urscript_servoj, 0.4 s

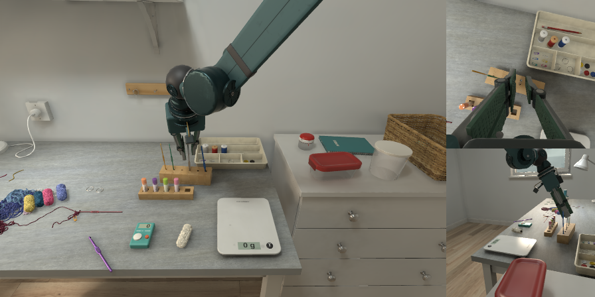R joints 84 44 138 -20 71 43, 36 -981 139, -29 -36 -89, -82 56 4, 22. Torso joints 192. Camera 500 -370 560, -64 -60 -48, -69 72 1
servoj([1.4646, 0.7690, 2.4121, -0.3476, 1.2379, 0.7566])
rq_move(221)
set_torso([0.192])

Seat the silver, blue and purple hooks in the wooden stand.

servoj([1.4676, 0.6990, 2.3378, -0.3388, 1.2339, 0.7354])
